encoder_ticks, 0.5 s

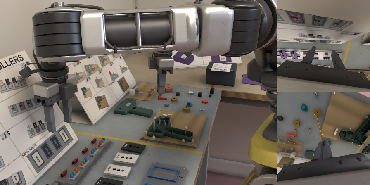R joints 65 35 -77 109 -111 92 24, 399 -107 90, 2 3 -100, -73 69 0, 7. L joints 91 51 -106 92 90 -75 47, 475 278 100, 0 0 -100, 11 -99 0, 52. Torso joints 414. Base. Camera -163 810 495, 54 -76 -36, -82 -58 -1
2787,2449,1168,3290,789,3100,2323,7,3085,2633,837,3094,3076,1200,2577,52,414,0,0,2048

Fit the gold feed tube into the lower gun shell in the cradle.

2789,2395,1118,3325,777,3097,2175,0,3085,2633,837,3094,3076,1200,2577,52,414,0,0,2048
